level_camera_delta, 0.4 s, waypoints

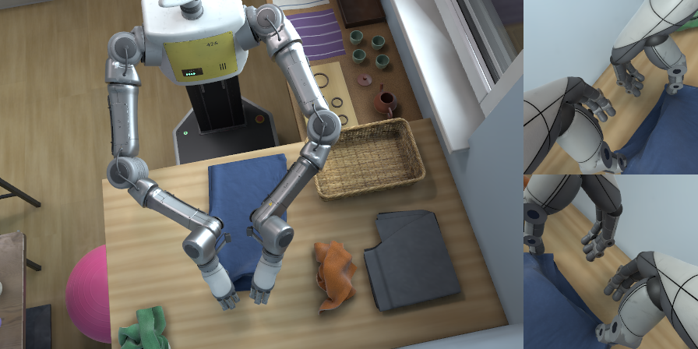R -158 1498 208, 7 99 -12, 44 -13 -89, 44, tips 13 19 134, 25 79 136, 6 79 135, -12 80 131. L -57 1476 227, -3 99 -10, 31 10 94, 59, tips 12 -13 134, 25 -89 135, 6 -89 135, -11 -89 131. Base. Camera 1534, -3 92 38, 100 4 0

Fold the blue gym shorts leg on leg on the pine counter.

R502489491498503499523t498486500i500513500m500514500r500513500 L500500500500500500499t500499500i500500500m500500500r500500500 B500500500
